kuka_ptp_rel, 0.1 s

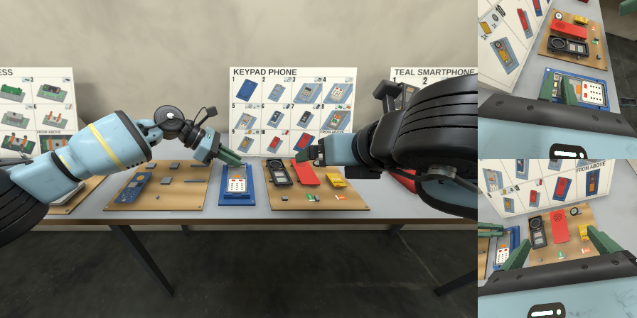R joints 116 42 -51 131 -128 108 67, 551 -194 115, 75 0 -67, 0 -100 0, 110. L joints 124 27 -78 73 -55 59 -53, 648 6 38, 1 -82 -57, -100 -1 0, 15. Torso joints 208. Base. Head 0 35. Camera 263 0 315, 82 0 -58, 0 -100 0

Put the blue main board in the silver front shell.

L: PTP_REL {A1 0.15, A2 -0.03, A3 0.08, A4 -0.07, A5 0.03, A6 0.15, A7 0.11}
